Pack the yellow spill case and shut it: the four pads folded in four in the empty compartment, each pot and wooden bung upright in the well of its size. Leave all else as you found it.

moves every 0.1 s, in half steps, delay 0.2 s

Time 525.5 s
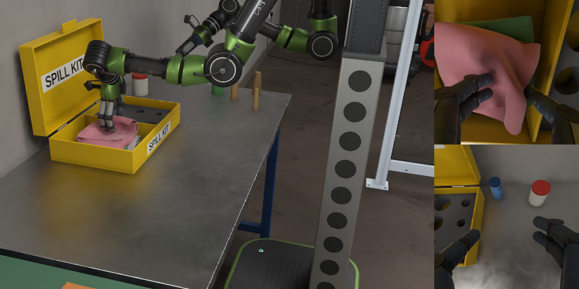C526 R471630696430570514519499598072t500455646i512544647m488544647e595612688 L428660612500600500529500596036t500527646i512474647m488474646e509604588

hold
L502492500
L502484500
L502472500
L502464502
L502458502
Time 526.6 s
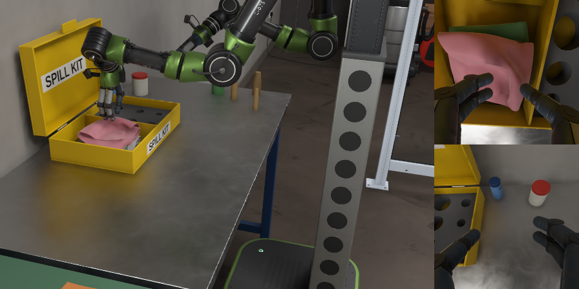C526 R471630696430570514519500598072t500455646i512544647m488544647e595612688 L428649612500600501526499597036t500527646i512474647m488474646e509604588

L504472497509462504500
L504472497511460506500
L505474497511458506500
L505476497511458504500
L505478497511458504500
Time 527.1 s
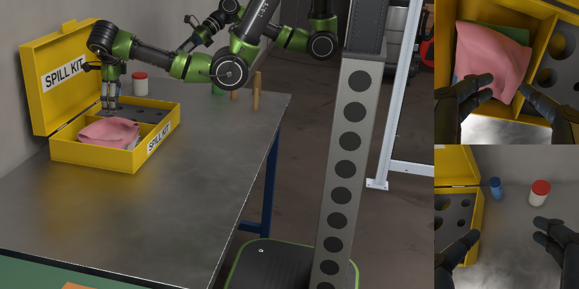C526 R471630696430570514519499598072t500455646i512544647m488544647e595612688 L428644612496600507502493600036t500527646i512474647m488474646e515606587

L505478495511458504500
L505480495511458506500
L505480495511458506500
L507482494509460506500
L507482494509460504500
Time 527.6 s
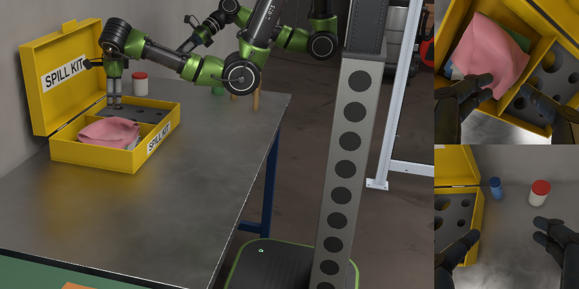C526 R471630696430570514519499598072t500455646i512544647m488544647e595612688 L429639611490599513470484594036t500527646i512474647m488474646e523609585

L507484494511460504500
L507484494511458506500
L507486492511458506500
L509486492509458506500
L509488492511458504500
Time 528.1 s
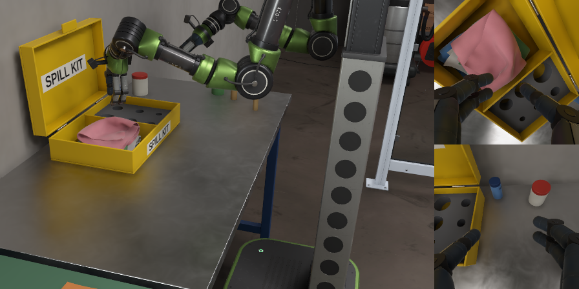C526 R471630696430570514519500598072t500455646i512544647m488544647e595612688 L430636610482597517444476580036t500527646i512474647m488474646e531611585

L509488492511458506500
L508490490511458506500
L508490490509460506500
L508490490509460504500
L510492490509460504500
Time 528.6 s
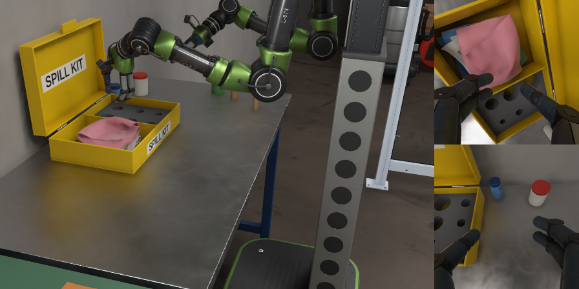C526 R471630696430570514519500598072t500455646i512544647m488544647e595612688 L431634608475595518426469560036t500527646i512474647m488474646e540612585

L510494490511458504500
L510494490511458506500
L510494490511458506500
L510494490509460506500
L508496490507468505500
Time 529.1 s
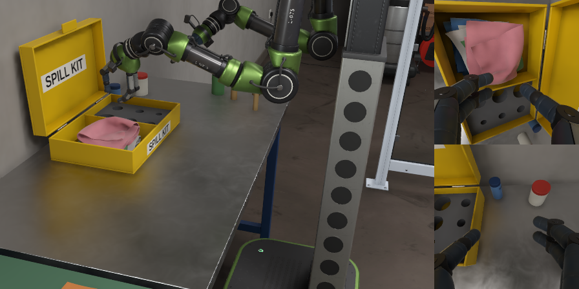C526 R471630696430570514519500598072t500455646i512544647m488544647e595612688 L432633606467593516413463533036t500527646i512474647m488474646e548613585

L507498492
hold
hold
hold
hold
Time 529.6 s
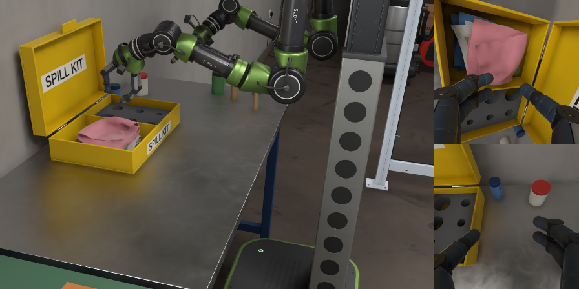C526 R471630696430570514519500598072t500455646i512544647m488544647e595612688 L433633604463592514410461519036t500527646i512474647m488474646e552613585

L504502497498506500500
L503504495494514501500
L505506493490524502500
L506508491487534505500
L506510489483540506500
L508510488483542506500
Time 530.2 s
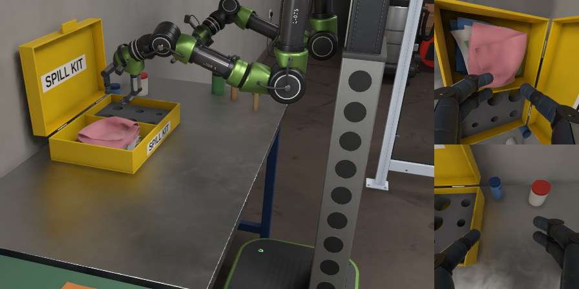C526 R471630696430570514519500598072t500455646i512544647m488544647e595612688 L433634603464592514413461531036t500527646i512474647m488474646e552613585

L506510489483542506500
L506510489483542506500
L506510489483542506500
L506510489483542506500
L506510489483542506500
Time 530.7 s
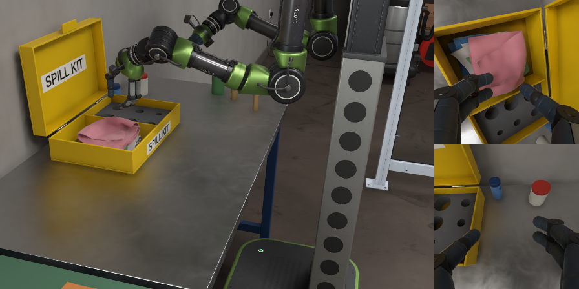C526 R471630696430570514519500598072t500455646i512544647m488544647e595612688 L434637601464592513431464563036t500527646i512474647m488474646e550613585

L508510488483542506500
L508510488483542506500
L508510488483542506500
L506510489483542506500
L506510489483540506500
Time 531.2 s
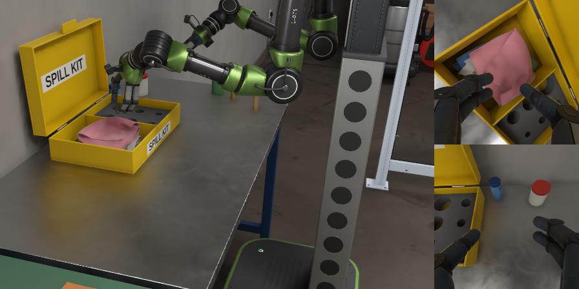C526 R471630696430570514519500598072t500455646i512544647m488544647e595612688 L436639598464592512455471585036t500527646i512474647m488474646e547613585

L506510489483540506500
L508512488482542504500
L508512488482542504500
L508510488482542504500
L508510488482542504500
